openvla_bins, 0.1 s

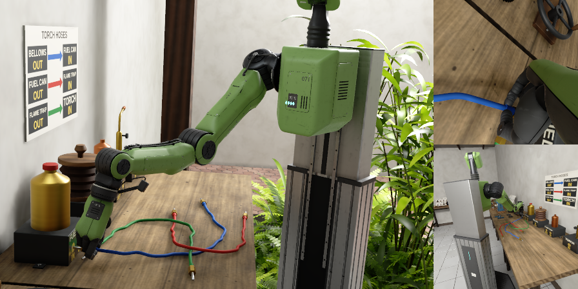R -293 259 1283, -20 81 55, -24 51 -83, 0, tips 16 36 106, 18 57 108, 7 45 63, -10 43 55. Base. Camera 558, 6 -98 -21

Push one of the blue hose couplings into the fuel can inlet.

128 127 128 123 127 133 0 128 128 128 128 128 128 128 128 128 128 128 128 128 128 128
